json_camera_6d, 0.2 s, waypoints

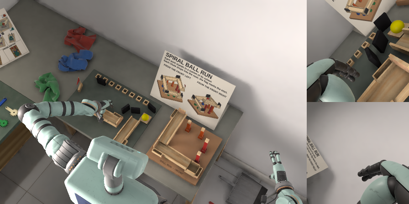R 477 256 1427, 1 -11 99, 3 -99 -11, 81, tips 13 -10 103, 18 89 104, 3 90 105. L -252 52 1908, 0 49 87, -58 71 -40, 72, tips 13 4 104, 17 -81 106, 3 -81 105. Base. Camera 2501, 1 -49 -87
{"right": {"position": [0.477, 0.256, 1.427], "rotation": [-1.000, -0.027, 0.009, 0.026, -0.994, -0.105], "gripper": 0.081, "thumb": [0.013, -0.010, 0.103], "index": [0.018, 0.089, 0.104], "middle": [0.003, 0.090, 0.105]}, "left": {"position": [-0.252, 0.052, 1.908], "rotation": [0.817, 0.503, -0.283, -0.577, 0.710, -0.404], "gripper": 0.072, "thumb": [0.013, 0.004, 0.104], "index": [0.017, -0.081, 0.106], "middle": [0.003, -0.081, 0.105]}, "base": [0.000, 0.000, 0.000]}

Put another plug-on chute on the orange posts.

{"right": {"position": [0.478, 0.256, 1.428], "rotation": [-1.000, -0.029, 0.009, 0.027, -0.994, -0.101], "gripper": 0.081, "thumb": [0.013, -0.010, 0.103], "index": [0.018, 0.089, 0.104], "middle": [0.003, 0.089, 0.105]}, "left": {"position": [-0.265, 0.057, 1.924], "rotation": [0.846, 0.468, -0.256, -0.533, 0.738, -0.414], "gripper": 0.072, "thumb": [0.013, 0.003, 0.104], "index": [0.017, -0.081, 0.106], "middle": [0.003, -0.081, 0.105]}, "base": [0.000, -0.001, 0.001]}
